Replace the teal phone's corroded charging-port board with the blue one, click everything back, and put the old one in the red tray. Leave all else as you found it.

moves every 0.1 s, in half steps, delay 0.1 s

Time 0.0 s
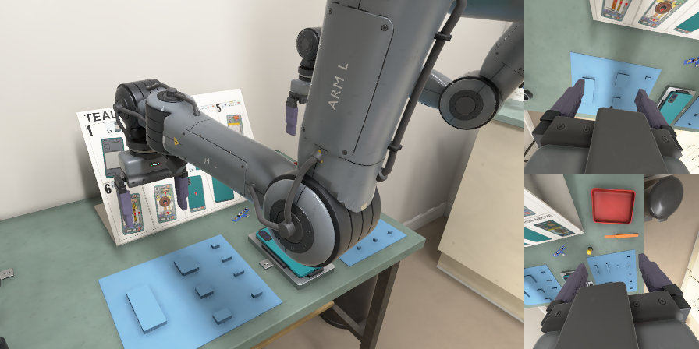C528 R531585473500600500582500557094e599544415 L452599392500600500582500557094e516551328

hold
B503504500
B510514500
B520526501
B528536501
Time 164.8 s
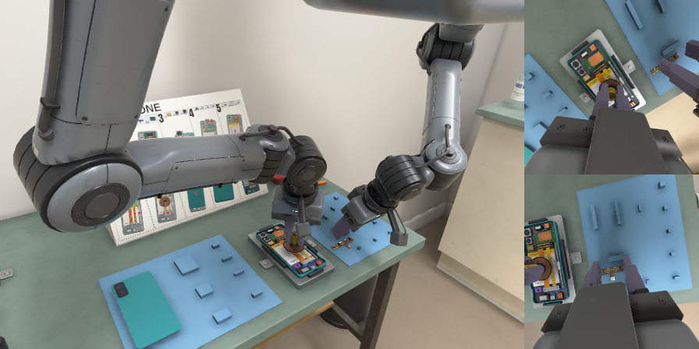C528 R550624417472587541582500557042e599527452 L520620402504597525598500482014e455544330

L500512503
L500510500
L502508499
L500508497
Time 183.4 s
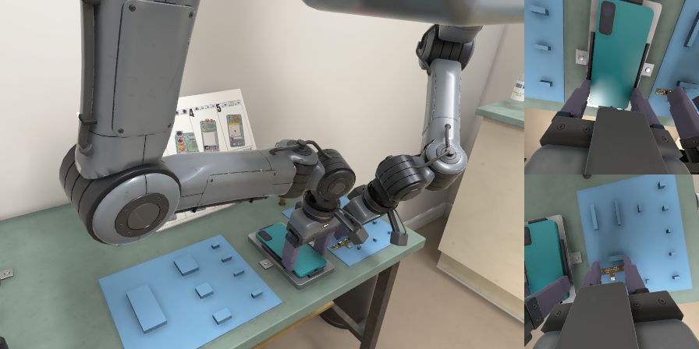C528 R550624417472587541582500557042e599527453 L525625393490598514582500557075e464547331

hold
hold
hold
hold
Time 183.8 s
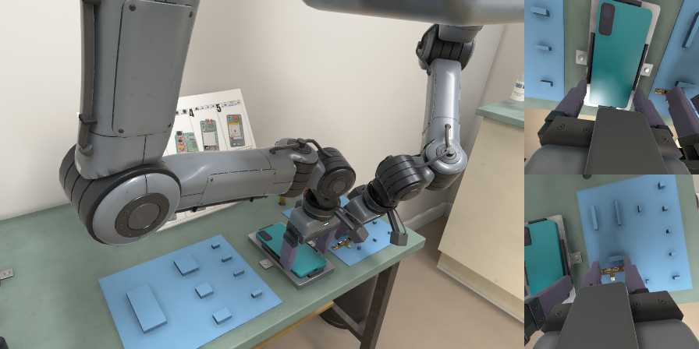C528 R550624417472587541582500557042e599527453 L525625393490598514582500557086e464547330

hold
L500496500
L500488500
L499474498
L493456497
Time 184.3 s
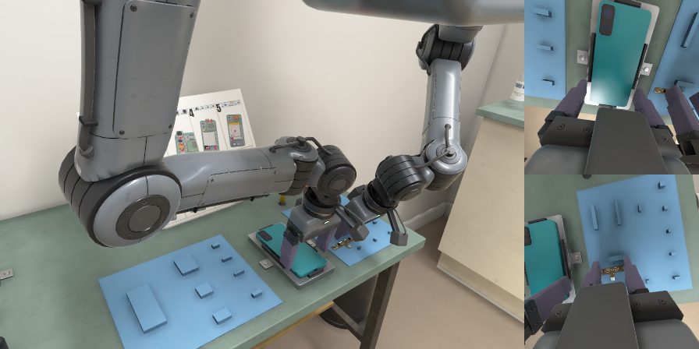C528 R550624417472587541582500557042e599527453 L525622393490598514583500557086e465548329

L480442497
L465434493
L447436489
L433442486
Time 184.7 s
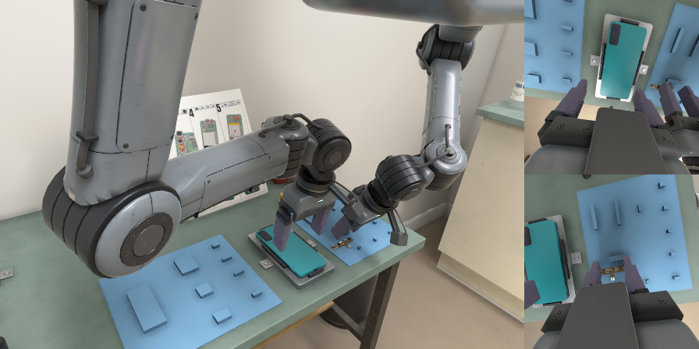C528 R550624417472587541582500557042e599527453 L518608392490599514583500556086e467548316

L435456488
L449472490
L469484495
L487492499
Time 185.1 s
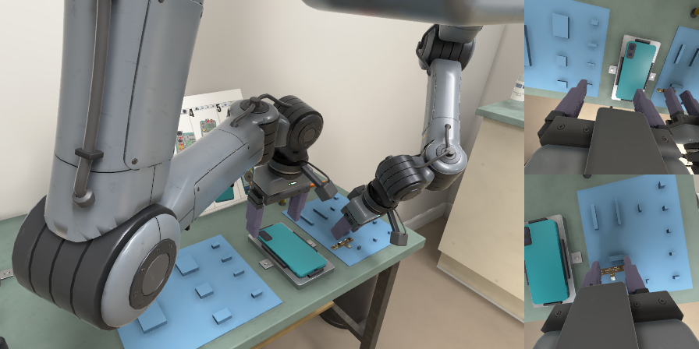C528 R550624417472587541582500557042e599527453 L506601390490599514583500557086e470547305

hold
hold
hold
R499506498501498502500
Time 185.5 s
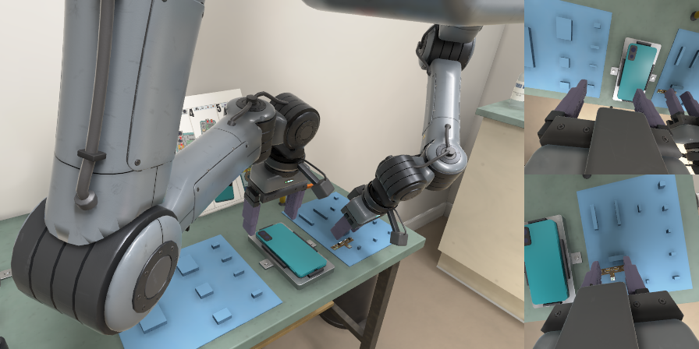C528 R550624417472587541582500557042e599527453 L506600390490598514582500557086e470547305

R497512500501496502500e513506491
R496516498500494500500e523506488
R500516500500496500500e520506490
R500512500e516506491
